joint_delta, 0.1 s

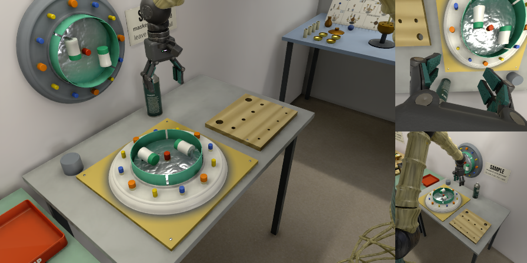R joints 140 1 -19 93 14 -50 28, 782 -397 222, -1 1 -100, 79 61 -1, 90. Torso joints 630. Base. Camera 577 495 691, 9 -80 -59, -100 -9 -3

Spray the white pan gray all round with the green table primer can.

R468498456453540472603500 B500500500
